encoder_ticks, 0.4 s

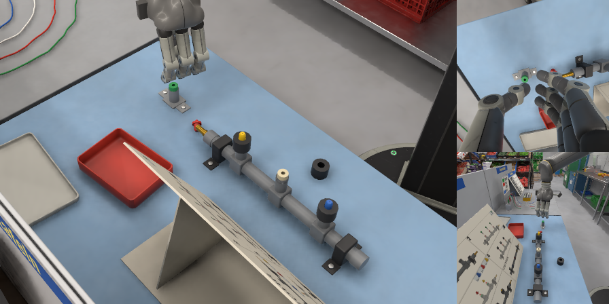R joints 65 61 14 57 -30 75 -125, 460 -594 112, 5 6 -100, 63 77 8, 9, tips 0 -17 176, 30 15 178, 0 15 178, -30 15 178. Torso joints 856. Camera 1212 -143 865, -60 -27 -76, -44 90 3
2783,2746,2210,2700,1708,2902,620,9,0,-17,176,30,15,178,0,15,178,-30,15,178,856

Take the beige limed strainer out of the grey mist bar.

2738,2656,2234,2850,1719,2834,664,45,0,-35,176,30,32,178,0,33,178,-30,32,178,856
